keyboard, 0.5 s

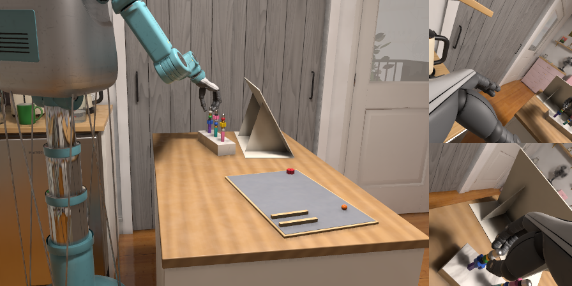R -17 308 1670, 0 100 -1, 90 0 44, 19, tips 15 30 124, 24 64 125, 6 63 125. L -677 164 1769, 85 37 -38, -36 -12 -93, 96, tips 15 12 123, 21 -106 124, 4 -106 125. Base. Camera 463, 0 27 96, 100 -2 0

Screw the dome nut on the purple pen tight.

R> s1 q53
